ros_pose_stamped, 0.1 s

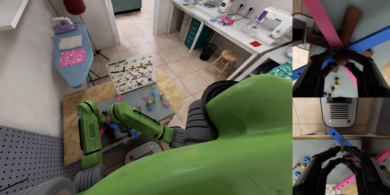R 289 12 171, 0 2 -100, -3 100 2, 4, tips 18 -7 146, 18 12 146, -18 4 146, -18 -6 146. L 407 160 104, 0 -1 -100, 95 32 0, 8, tips 18 13 146, 18 -11 146, -18 -9 145, -18 9 146. Base. Camera 93 -28 815, 47 -21 -86, -42 -91 0
right_pose: {position: {x: 0.2886, y: 0.0117, z: 0.1712}, orientation: {x: -0.013, y: 1.000, z: 0.009, w: 0.002}}
right_gripper: {position: 0.0037}
right_thumb: {thumb_x: 0.0180, thumb_y: -0.0073, thumb_z: 0.1464}
right_index: {index_x: 0.0184, index_y: 0.0124, index_z: 0.1462}
right_middle: {middle_x: -0.0184, middle_y: 0.0045, middle_z: 0.1459}
right_ring: {ring_x: -0.0184, ring_y: -0.0064, ring_z: 0.1457}
left_pose: {position: {x: 0.4068, y: 0.1598, z: 0.1037}, orientation: {x: 0.582, y: 0.813, z: -0.004, w: 0.003}}
left_gripper: {position: 0.0076}
left_thumb: {thumb_x: 0.0182, thumb_y: 0.0127, thumb_z: 0.1464}
left_index: {index_x: 0.0184, index_y: -0.0109, index_z: 0.1459}
left_middle: {middle_x: -0.0184, middle_y: -0.0092, middle_z: 0.1449}
left_ring: {ring_x: -0.0184, ring_y: 0.0094, ring_z: 0.1461}
base: {forward: 0.0000, left: 0.0000, turn_left: 0.000}

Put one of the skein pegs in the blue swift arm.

right_pose: {position: {x: 0.2895, y: 0.0118, z: 0.1658}, orientation: {x: -0.012, y: 1.000, z: 0.009, w: 0.002}}
right_gripper: {position: 0.0000}
right_thumb: {thumb_x: 0.0181, thumb_y: 0.0042, thumb_z: 0.1408}
right_index: {index_x: 0.0184, index_y: -0.0040, index_z: 0.1385}
right_middle: {middle_x: -0.0184, middle_y: -0.0106, middle_z: 0.1386}
right_ring: {ring_x: -0.0184, ring_y: 0.0079, ring_z: 0.1383}
left_pose: {position: {x: 0.4067, y: 0.1600, z: 0.1039}, orientation: {x: 0.582, y: 0.813, z: -0.004, w: 0.003}}
left_gripper: {position: 0.0000}
left_thumb: {thumb_x: 0.0173, thumb_y: 0.0069, thumb_z: 0.1443}
left_index: {index_x: 0.0204, index_y: -0.0029, index_z: 0.1429}
left_middle: {middle_x: -0.0154, middle_y: -0.0052, middle_z: 0.1429}
left_ring: {ring_x: -0.0164, ring_y: 0.0044, ring_z: 0.1439}
base: {forward: 0.0000, left: -0.0001, turn_left: 0.000}
